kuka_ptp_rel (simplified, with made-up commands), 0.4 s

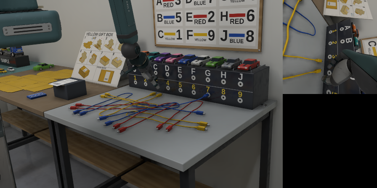R joints -27 73 95 -35 -47, 599 255 52, 48 -26 -84, 46 89 -1, 16, tips 15 25 125, 15 69 126, 6 43 74. Torso joints 809. Base. Camera -28 -909 407, 41 87 -28, 89 -44 -7

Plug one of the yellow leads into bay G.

PTP_REL {A1 -0.07, A2 0.10, A3 -0.15, A4 0.07, A5 0.04}
GRIP(16.0)
